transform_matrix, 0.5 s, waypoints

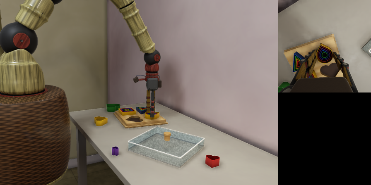R 636 12 55, 1 -1 -100, -46 -89 0, 63. Base. Camera -90 -1054 446, 51 83 -22, 86 -52 2
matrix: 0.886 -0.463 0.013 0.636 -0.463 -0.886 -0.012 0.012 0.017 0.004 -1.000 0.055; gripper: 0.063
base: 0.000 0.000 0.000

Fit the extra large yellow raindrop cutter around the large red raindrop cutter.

matrix: 0.882 -0.471 0.012 0.636 -0.471 -0.882 -0.013 0.012 0.017 0.005 -1.000 0.049; gripper: 0.073
